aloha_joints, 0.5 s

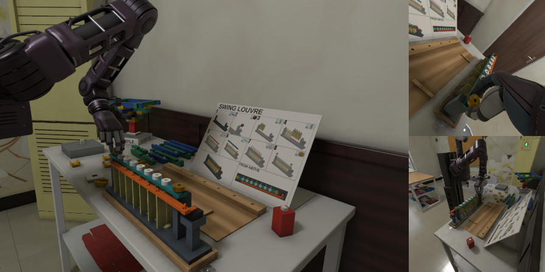R joints 125 13 -137 138 109 -74 -159, 294 -142 929, 0 0 -100, -22 -98 0, 30, tips 13 18 105, 20 60 105, 5 61 106, -8 33 55, -18 33 50. Torso joints 636. Base. Camera -162 -745 1143, 82 52 -23, 54 -84 2
[2.179, 0.227, -2.394, 2.402, 1.906, -1.297, -2.768, 0.37, 0.013, 0.018, 0.105, 0.020, 0.060, 0.105, 0.005, 0.061, 0.106, -0.008, 0.033, 0.055, -0.018, 0.033, 0.050, 0.636, 0.000, 0.000, 0.000]

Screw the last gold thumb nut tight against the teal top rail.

[2.179, 0.243, -2.408, 2.359, 1.980, -1.282, -2.735, 0.23, 0.012, 0.020, 0.104, 0.020, 0.051, 0.105, 0.005, 0.052, 0.106, -0.008, 0.033, 0.055, -0.018, 0.033, 0.050, 0.636, 0.000, 0.000, 0.000]
